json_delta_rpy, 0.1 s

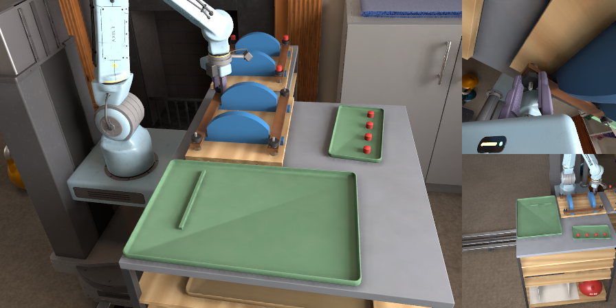R 325 173 58, 0 0 -100, 78 -62 0, 25. Base. Camera 638 -971 654, -21 79 -58, 98 21 -6

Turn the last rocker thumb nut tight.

{"arm": {"position": {"x": -0.7, "y": 0.4, "z": 0.0}, "grip": 0.49}}
